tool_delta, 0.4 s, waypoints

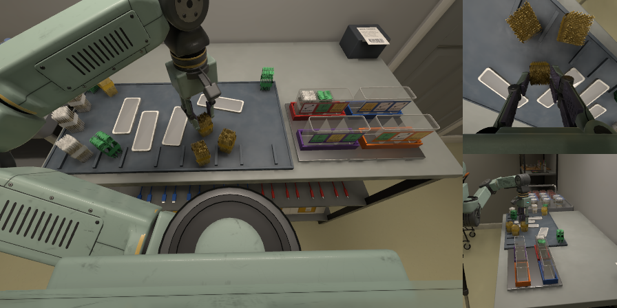R -76 352 318, 0 100 0, -82 0 -57, 38. Base. Head -1 60. Camera 433, 0 87 50, 100 0 0

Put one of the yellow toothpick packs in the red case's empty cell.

R511473440500500503498
